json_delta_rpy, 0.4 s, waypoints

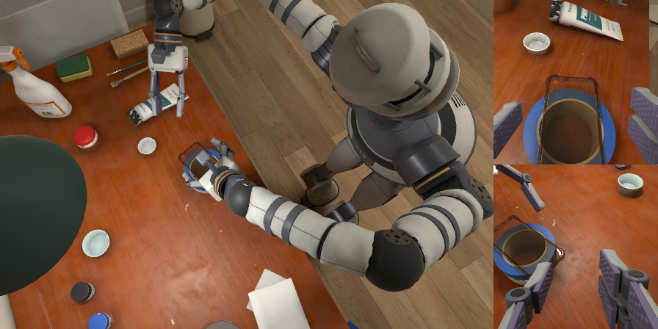R 484 -301 165, 43 60 -67, 82 -58 0, 44. L 468 -154 114, 12 -76 -64, -95 -27 14, 96. Camera 517 186 887, -17 -34 -93, -88 48 -1

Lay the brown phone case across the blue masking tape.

{"right": {"position": {"x": 0.1, "y": 0.1, "z": -0.2}, "rotation": {"roll": -0.7, "pitch": 0.1, "yaw": -0.3}}, "left": {"position": {"x": -2.2, "y": 18.8, "z": 81.9}, "rotation": {"roll": -0.1, "pitch": 0.1, "yaw": 0.4}}}
